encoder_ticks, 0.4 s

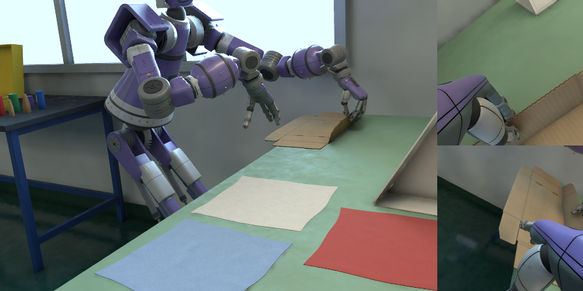R joints 74 40 -48 110 72 -88 -24, 444 -112 877, -6 -23 -97, 18 95 -24, 96, tips 15 -6 124, 25 140 101, 4 151 104, -12 129 110. L joints 83 17 -36 61 31 -79 19, 666 170 847, -21 0 -98, -98 2 21, 0, tips 15 -38 124, 21 -51 125, 4 -52 124, -12 -51 122. Torso joints 409. Base. Camera 1123 -1445 1228, -51 82 -27, 86 51 -8
2893,2502,1498,3304,2871,1044,1774,96,15,-6,124,25,140,101,4,151,104,-12,129,110,2991,2247,1640,2740,2405,1146,2266,0,15,-38,124,21,-51,125,4,-52,124,-12,-51,122,409,0,0,2048

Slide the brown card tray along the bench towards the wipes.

2892,2502,1498,3303,2871,1044,1774,96,15,-7,124,25,140,102,4,151,104,-12,129,110,3008,2198,1601,2723,2390,1147,2312,0,16,-52,119,20,-43,122,5,-51,123,-12,-48,121,409,0,0,2048
